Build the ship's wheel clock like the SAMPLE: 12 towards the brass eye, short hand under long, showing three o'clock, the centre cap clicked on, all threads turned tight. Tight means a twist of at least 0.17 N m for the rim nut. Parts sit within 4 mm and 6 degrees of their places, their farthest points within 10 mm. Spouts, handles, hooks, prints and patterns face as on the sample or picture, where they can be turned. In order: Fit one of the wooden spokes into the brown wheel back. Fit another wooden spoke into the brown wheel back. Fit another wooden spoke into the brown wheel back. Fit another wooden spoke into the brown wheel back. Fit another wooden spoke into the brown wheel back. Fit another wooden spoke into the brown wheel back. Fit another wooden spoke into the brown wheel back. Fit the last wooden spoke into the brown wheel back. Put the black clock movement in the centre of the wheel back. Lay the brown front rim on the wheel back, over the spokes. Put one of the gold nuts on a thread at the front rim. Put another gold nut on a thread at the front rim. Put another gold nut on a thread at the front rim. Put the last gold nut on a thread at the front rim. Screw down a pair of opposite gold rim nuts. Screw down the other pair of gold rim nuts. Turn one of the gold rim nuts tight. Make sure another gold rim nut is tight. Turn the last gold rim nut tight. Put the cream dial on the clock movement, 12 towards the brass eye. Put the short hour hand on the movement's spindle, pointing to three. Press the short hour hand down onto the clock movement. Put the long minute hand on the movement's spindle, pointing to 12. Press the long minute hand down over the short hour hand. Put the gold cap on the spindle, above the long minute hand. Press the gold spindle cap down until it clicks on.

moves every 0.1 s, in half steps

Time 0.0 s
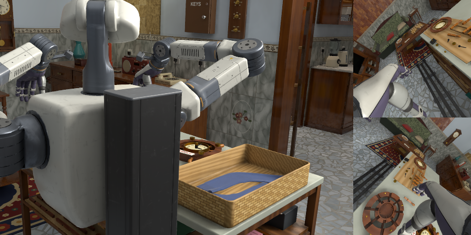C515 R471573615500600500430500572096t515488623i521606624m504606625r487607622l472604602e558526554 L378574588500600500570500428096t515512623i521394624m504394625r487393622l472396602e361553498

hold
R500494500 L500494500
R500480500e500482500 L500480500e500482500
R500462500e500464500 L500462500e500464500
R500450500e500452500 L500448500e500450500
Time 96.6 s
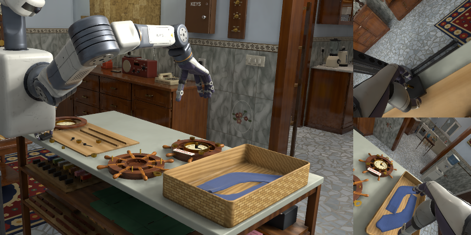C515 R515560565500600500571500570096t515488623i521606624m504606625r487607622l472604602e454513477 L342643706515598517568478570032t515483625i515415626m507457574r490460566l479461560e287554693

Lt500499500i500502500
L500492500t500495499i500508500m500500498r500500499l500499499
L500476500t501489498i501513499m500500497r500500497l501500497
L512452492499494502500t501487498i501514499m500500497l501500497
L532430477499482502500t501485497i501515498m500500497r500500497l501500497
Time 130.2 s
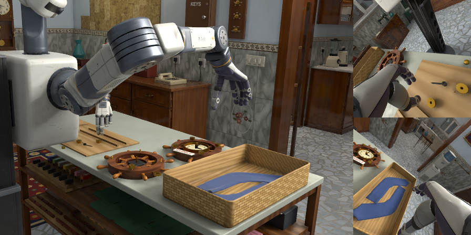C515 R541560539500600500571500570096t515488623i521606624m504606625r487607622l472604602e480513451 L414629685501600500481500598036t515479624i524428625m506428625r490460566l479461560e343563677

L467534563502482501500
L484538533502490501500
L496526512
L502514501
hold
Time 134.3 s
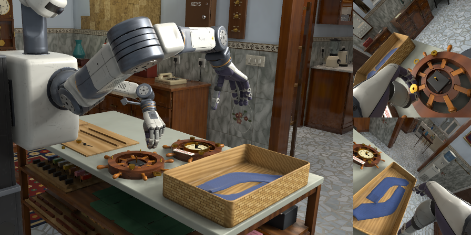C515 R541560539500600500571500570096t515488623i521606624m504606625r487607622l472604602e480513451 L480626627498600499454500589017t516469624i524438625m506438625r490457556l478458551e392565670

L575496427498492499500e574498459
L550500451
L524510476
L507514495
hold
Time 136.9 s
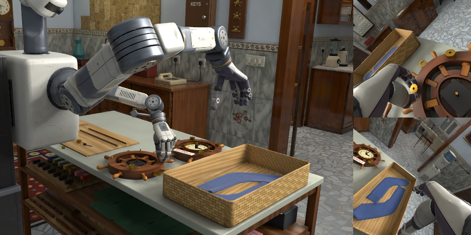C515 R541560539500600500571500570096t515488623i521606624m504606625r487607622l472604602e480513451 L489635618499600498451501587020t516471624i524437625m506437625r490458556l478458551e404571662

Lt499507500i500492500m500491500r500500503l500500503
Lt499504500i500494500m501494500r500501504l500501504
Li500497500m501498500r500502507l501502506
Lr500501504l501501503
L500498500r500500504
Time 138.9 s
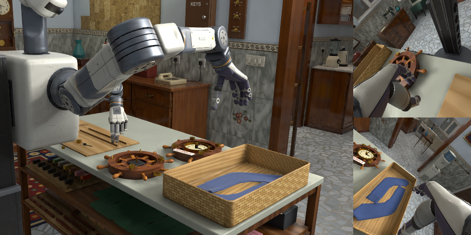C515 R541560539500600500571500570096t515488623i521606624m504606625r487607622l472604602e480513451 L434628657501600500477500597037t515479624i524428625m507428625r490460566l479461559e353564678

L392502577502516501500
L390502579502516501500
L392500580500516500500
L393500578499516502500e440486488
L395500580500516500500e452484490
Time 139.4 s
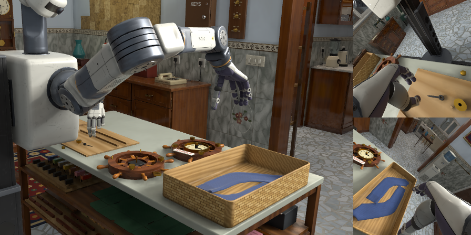C515 R541560539500600500571500570096t515488623i521606624m504606625r487607622l472604602e480513451 L406629676501600500491500600037t515479624i524428625m507428625r490460566l479461559e334562675

L400504576502516501500e458486489
L418520560502514501500e469494491
L446534539502510501500
L474536520
L492528507
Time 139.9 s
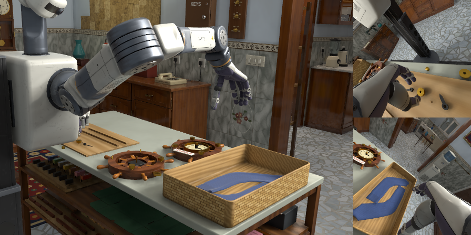C515 R541560539500600500571500570096t515488623i521606624m504606625r487607622l472604602e480514451 L388633688501600500500500600037t515479624i524428625m507428625r490460566l479461559e327561673

L500516500500502500500
hold
hold
L502516501500500503500
L503530503t500495500i500505500m500505500
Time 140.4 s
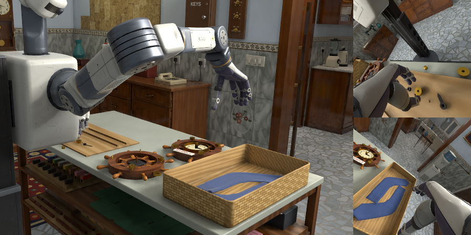C515 R541560539500600500571500570096t515488623i521606624m504606625r487607622l472604602e480514451 L388636689501600500501500600037t515479624i524428625m507428625r490460566l479461559e328562673

L504538501
L503532500t500495500i500505500m500505500
L500520500t500496500i500505500m500505500
L500508500t500496500i500505500m500505500
Lt500496500i500505500m500505500
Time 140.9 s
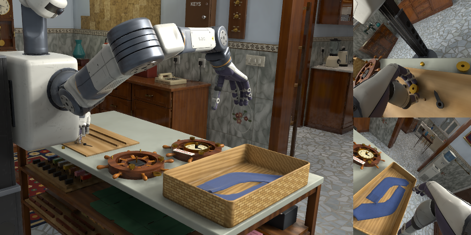C515 R541560539500600500571500570096t515488623i521606624m504606625r487607622l472604602e480514451 L388643689500600500501500600023t515472624i524435625m507435625r490460566l479461559e331564673

Lt500499500i500505500m500505500
L500500500t500501500i499505500m499500500
Lt500497499i499501500m499502499
Lt501490497i499501499m500504498r500499498l500500499
L500492500t501487497i499502499m500505498r500500497l500500497
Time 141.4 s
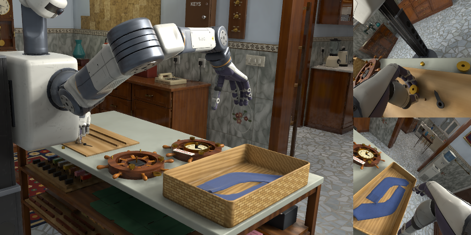C515 R541560539500600500571500570096t515488623i521606624m504606625r487607622l472604602e480514451 L388643689500600500501500600019t515471624i524439626m506438625r490460566l479461559e331564673

L500474500i500504498r500500497l501500497
L515450491500496500500m500506498r500500497
L539430477500494500500r500500497l501499498
L570434458499492502500i499504499r500500497l500500498
L599454441499490502500m499507497r500500497l500500498e546492514
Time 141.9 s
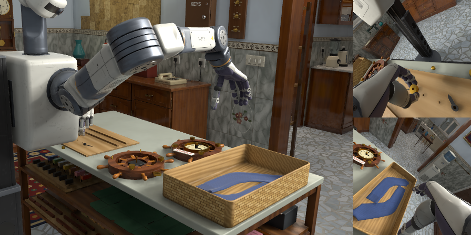C515 R541560539500600500571500570096t515488623i521606624m504606625r487607622l472604602e480514451 L393632686500600500499500600017t516470624i524439625m507437626r491460562l479460555e331561674

L614478432499488502500t500489497r500500497l500500498e560498515
L619490429500488500500t500488497i499505499m499508497l500499498e573504515
L619494429500488500500t500487496i499506498r499499498l500499498e578510512
L620494427500490500500t500486496m500508497e586512508
L620492427498490499500r500499499l500499499e590514503
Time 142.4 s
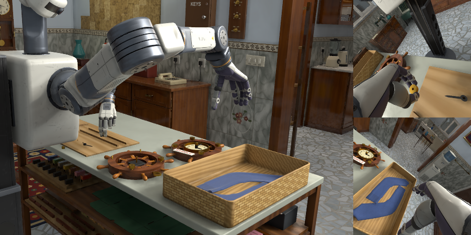C515 R541560539500600500571500570096t515488623i521606624m504606625r487607622l472604602e480513451 L425627668498600500488500599017t515470624i524440625m506438625r490459558l479459552e349563678

L620494427498488499500r500499499e598510499
L618494430500488500500e597506494
L619494429500488500500e602504488
L614494432500490500500r500499499
L600494439500490500500
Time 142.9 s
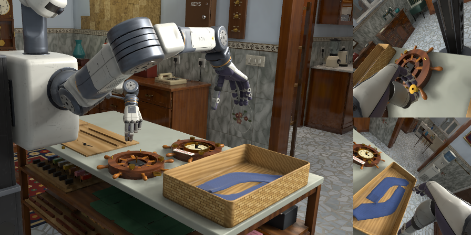C515 R541560539500600500571500570096t515488623i521606624m504606625r487607622l472604602e480513451 L455626651498600499479500598016t515470624i524440625m506438625r490458557l478459551e375565676

L576500453
L543508475500496497500
L515512491
L502508501
hold
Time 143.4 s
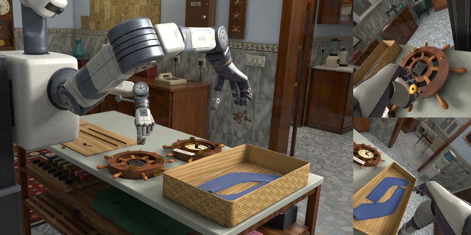C515 R541560539500600500571500570096t515488623i521606624m504606625r487607622l472604602e480513451 L465627645498600499475501597016t515470624i524440625m506438625r490458556l478459551e384567673

hold
hold
L500508497
L500518497
L500524497
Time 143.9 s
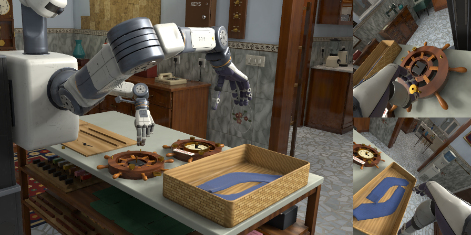C515 R541560539500600500571500570096t515488623i521606624m504606625r487607622l472604602e480513451 L465629644499600499475501597016t515470624i524440625m506438625r490458556l478459551e384568673

L500522500
L502516501e504500498
L502512501
L500508500
L498508499
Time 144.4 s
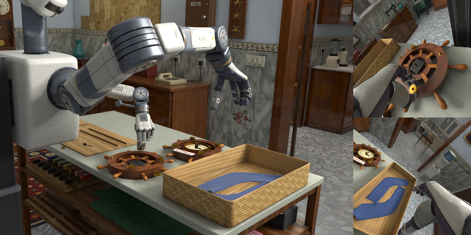C515 R541560539500600500571500570096t515488623i521606624m504606625r487607622l472604602e480513451 L466633644499600499475501597016t515470624i524440625m506438625r490458556l478459551e385569672

L500504500
hold
hold
hold
L500504500t502477492i498509497m500513494
L500506500t504466485i497514495m499518491
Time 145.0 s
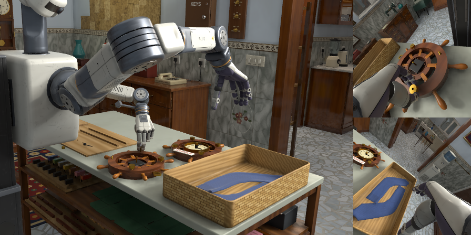C515 R541560539500600500571500570096t515488623i521606624m504606625r487607622l472604602e480513451 L466634644499600499475501597016t515469624i523440625m507438625r490458556l478459551e385569672

L500508500i498515494m499519490
L500506500t503474490i498512496m499515493
Lt500491498i499504499m500505498
Lt500502500i499498500m500499500
Lt500503500i500496500m501496500
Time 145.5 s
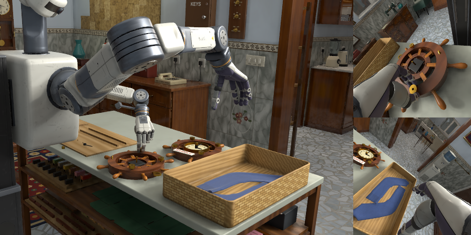C515 R541560539500600500571500570096t515488623i521606624m504606625r487607622l472604602e480513451 L466635644499600499475501597019t515471624i523439625m506437625r490458556l478459551e385570672

Lt500505500i500495500m500495500
Lt500507500i500492500m500492500r500500503l500501502
Lt500505500m500495500r500501504l500502505
Lt500502500r500502507l500501504
hold
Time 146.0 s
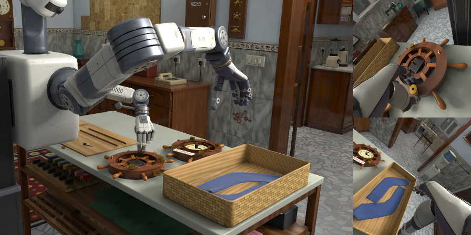C515 R541560539500600500571500570096t515488623i521606624m504606625r487607622l472604602e480513451 L466635644499600499475501597033t515477624i523430625m507429625r490460562l478460556e385570672

Lr500501505l500500502
L500496500t500501500i500498500m500498500r500500502
L500484500r500500502l500500502
L493470502
L459466519500496500500t500501500l501500502
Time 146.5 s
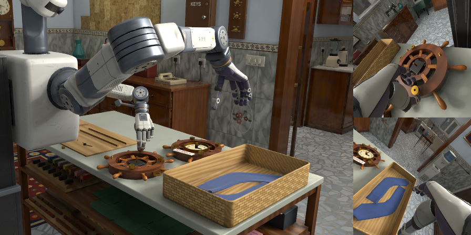C515 R541560539500600500571500570096t515488623i521606624m504606625r487607622l472604602e480513451 L465631645499600499475501597036t515478624i523428625m507427625r490460566l478460558e384569672

L421474537500494500500l501501502e415478529
L392486551500492500500e388478530
L381494555500492500500
L378500556500492500500
L380500553500494500500
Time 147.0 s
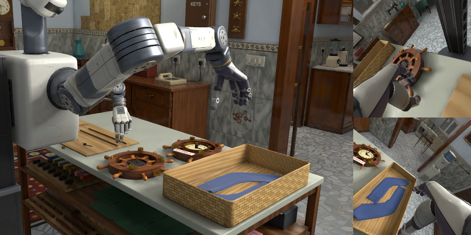C515 R541560539500600500571500570096t515488623i521606624m504606625r487607622l472604602e480513451 L437628657500600499469500595036t515479624i523428625m507427625r490460566l479461560e358565678

L379502554500492500500
L380500557500492500500e385482487
L378502556500492500500e393480480
L382500554500494500500e398478474
L382502554500492500500e404480469
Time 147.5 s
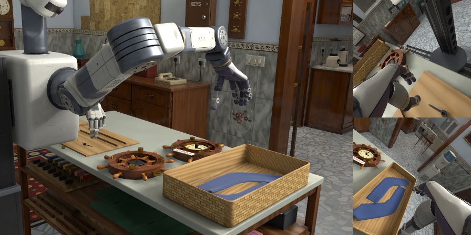C515 R541560539500600500571500570096t515488623i521606624m504606625r487607622l472604602e480513451 L407629670500600500463500593036t515479624i523428625m507427625r490460566l479461560e329561673

L381500555500492500500e412480465
L381500555500492500500
L378502556500492503500
L381502555500492503500
L380502557500492500500
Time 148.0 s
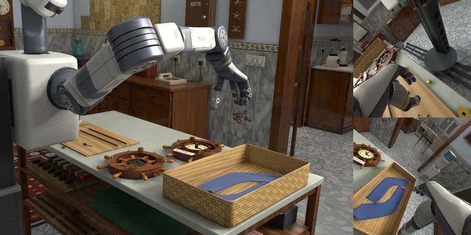C515 R541560539500600500571500570096t515488623i521606624m504606625r487607622l472604602e480513451 L376629683500600500456500590036t515479624i523428625m507427625r490460566l479461560e309556663

L381504555500492500500
L386508552500492500500
L416526537502494501500
L447544524502496501500
L478546511
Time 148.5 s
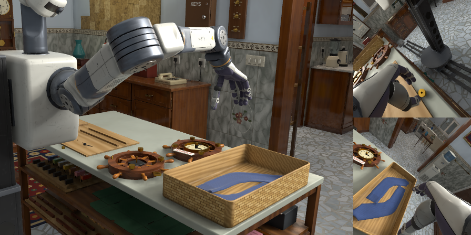C515 R541560539500600500571500570096t515488623i521606624m504606625r487607622l472604602e480513451 L355635693501600500451500587036t515479624i523428625m507427625r490460566l479461560e301553658

L493534505
hold
L500504500
hold
hold
hold
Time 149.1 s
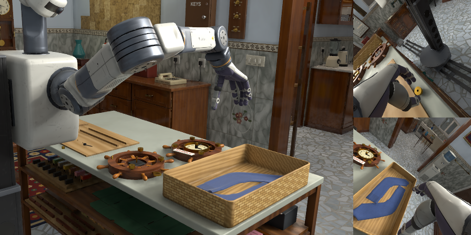C515 R541560539500600500571500570096t515488623i521606624m504606625r487607622l472604602e480513451 L354638693500600500451500587036t515479624i523428625m507427625r490460566l479461560e303554659

L503516500
L504530501t500495500i500504500m500505500
L504538501
L502534501t500495500m500505500
L500520500t500496500i500504500m500505500
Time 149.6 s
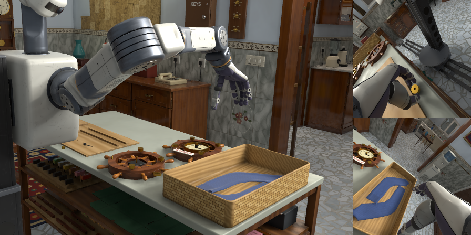C515 R541560539500600500571500570096t515488623i521606624m504606625r487607622l472604602e480513451 L355644693500600500451500587027t515474624i523432625m507432625r490460566l479461560e305556661

Lt500496500m500505500
Lt500496500i500504500m500505500
Lt500496500i500504500m500506500
Lt500501500m500501500
Lt500498499i500499500m500502499
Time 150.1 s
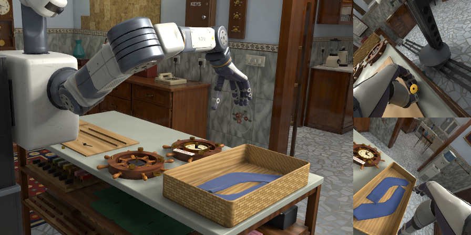C515 R541560539500600500571500570096t515488623i521606624m504606625r487607622l472604602e480513451 L355645693500600500451500587020t515472625i524437625m507438626r490460566l479461560e305557661

L500502500t500492498i500501499m499504498r500500499l500500499
L500492500t501486497i499504499m499506498r500500497l500500497
L500478500t501484496i499507498m499508497l501500497
L509452492t501486496r500500497
L523426478i499508498r500500497l501499497
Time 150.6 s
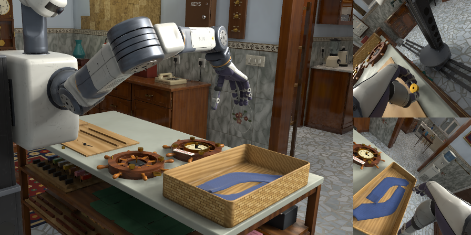C515 R541560539500600500571500570096t515488623i521606624m504606625r487607622l472604602e480513451 L355641693500600500451500587017t516469624i524436625m505439626r491460563l479461557e304555660

L549422455t500489497i499507498
L575444432t500491498i499505499m501505498r500500497l500500498
L596470416497500500500t500490497i499506498m501506497r500500497l500500498
L603486411t500488496l500500498
L603494411t500486496i499507498m500507497r499499498l500499498
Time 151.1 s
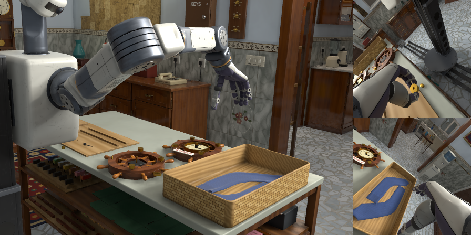C515 R541560539500600500571500570096t515488623i521606624m504606625r487607622l472604602e480513451 L374628677500600500451500587017t515470624i524437625m507439625r491460559l479460553e302554659

L604496409
L603494408t501486496r500499499l500499499e546512535
L603494408r500499499l500499499
L602494412500498500500
L603496408
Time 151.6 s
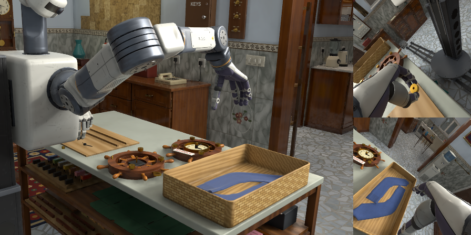C515 R541560539500600500571500570096t515488623i521606624m504606625r487607622l472604602e480513451 L400627654499600500451500587017t515469624i524437625m507439625r490459557l478459551e315558667

L601496410499500502500r500499499
L603494408e602520539
L603494411e612516534
L604494409r499499499e620514527
L596496416498500499500
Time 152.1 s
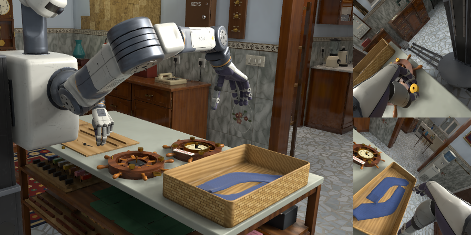C515 R541560539500600500571500570096t515488623i521606624m504606625r487607622l472604602e480513451 L426626632498600499451500587017t515469624i524437625m507439625r490458556l478459551e341563676

L581496429
L556500450
L529510474
L508514493
hold
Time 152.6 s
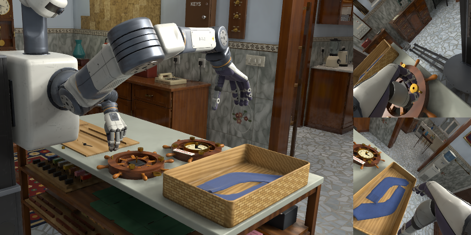C515 R541560539500600500571500570096t515488623i521606624m504606625r487607622l472604602e480513451 L439627621499600499451500587017t515469624i524437625m507439625r490458556l478459551e357566677

hold
hold
hold
L500508500
L502516501t502486496i498507498r500499500
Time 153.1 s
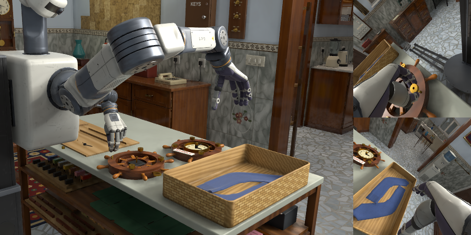C515 R541560539500600500571500570096t515488623i521606624m504606625r487607622l472604602e480513451 L439628621499600499451501587017t515469624i524437625m507439625r490458556l478459551e357566677

L502522501
L503522500
L501518498
L500512500
L500508500
